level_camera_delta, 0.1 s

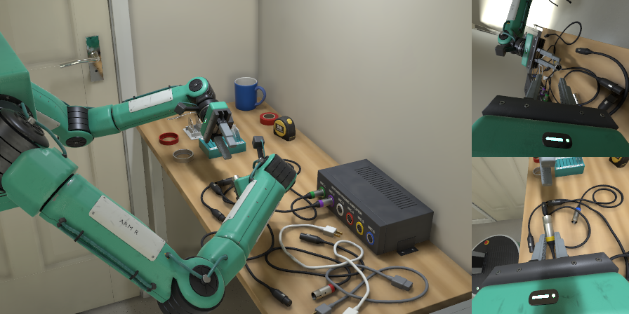R 9 840 1352, -33 63 70, 89 -4 45, 18. L -28 776 1452, 38 40 -83, -29 91 30, 36. Camera 918, -1 48 88, 100 1 0

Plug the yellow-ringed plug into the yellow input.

R497488505500507499482 L506512486504503496500
